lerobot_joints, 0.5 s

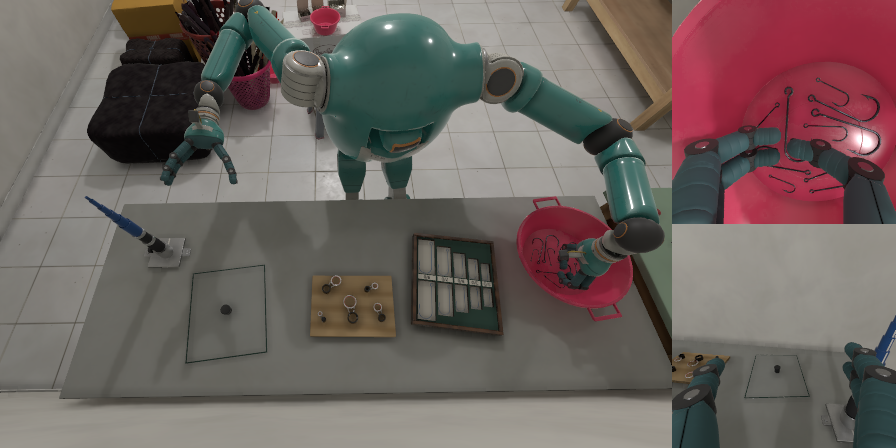R joints -56 27 65 144 156 -13 8, 266 -501 985, 99 -6 -14, -4 -99 12, 126, tips 0 -75 146, 12 74 147, -12 74 147. L joints 59 74 -22 94 76 -97 14, 523 408 769, 2 0 -100, -98 21 -2, 6, tips 0 12 129, 12 -11 131, -12 -11 131. Torso joints 358. Base. Camera 700 -221 1567, -43 4 -90, 10 99 -1
{"right_j1.pos": -56.0, "right_j2.pos": 27.5, "right_j3.pos": 65.0, "right_j4.pos": 143.6, "right_j5.pos": 155.9, "right_j6.pos": -13.5, "right_j7.pos": 7.6, "right_grip.pos": 100, "right_thumb_x.pos": 0.0, "right_thumb_y.pos": -74.9, "right_thumb_z.pos": 145.6, "right_index_x.pos": 11.5, "right_index_y.pos": 73.7, "right_index_z.pos": 146.7, "right_middle_x.pos": -11.5, "right_middle_y.pos": 73.7, "right_middle_z.pos": 146.7, "left_j1.pos": 59.2, "left_j2.pos": 74.1, "left_j3.pos": -21.7, "left_j4.pos": 93.9, "left_j5.pos": 75.7, "left_j6.pos": -97.1, "left_j7.pos": 14.3, "left_grip.pos": 4, "left_thumb_x.pos": 0.0, "left_thumb_y.pos": 11.7, "left_thumb_z.pos": 129.5, "left_index_x.pos": 11.5, "left_index_y.pos": -10.9, "left_index_z.pos": 130.6, "left_middle_x.pos": -11.5, "left_middle_y.pos": -10.9, "left_middle_z.pos": 130.6, "t1.pos": 358.1, "forward.pos": 0.0, "left.pos": 0.0, "turn_left.pos": 0.0}

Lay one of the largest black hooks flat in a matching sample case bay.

{"right_j1.pos": -56.1, "right_j2.pos": 27.5, "right_j3.pos": 65.0, "right_j4.pos": 143.6, "right_j5.pos": 155.8, "right_j6.pos": -13.4, "right_j7.pos": 7.6, "right_grip.pos": 100, "right_thumb_x.pos": 0.0, "right_thumb_y.pos": -74.9, "right_thumb_z.pos": 145.6, "right_index_x.pos": 11.5, "right_index_y.pos": 73.6, "right_index_z.pos": 146.8, "right_middle_x.pos": -11.5, "right_middle_y.pos": 73.6, "right_middle_z.pos": 146.8, "left_j1.pos": 57.0, "left_j2.pos": 72.6, "left_j3.pos": -22.7, "left_j4.pos": 93.6, "left_j5.pos": 73.7, "left_j6.pos": -94.2, "left_j7.pos": 14.1, "left_grip.pos": 4, "left_thumb_x.pos": 0.0, "left_thumb_y.pos": 11.7, "left_thumb_z.pos": 129.5, "left_index_x.pos": 11.5, "left_index_y.pos": -11.1, "left_index_z.pos": 130.1, "left_middle_x.pos": -11.5, "left_middle_y.pos": -11.1, "left_middle_z.pos": 130.1, "t1.pos": 358.1, "forward.pos": 0.0, "left.pos": 0.0, "turn_left.pos": 0.0}
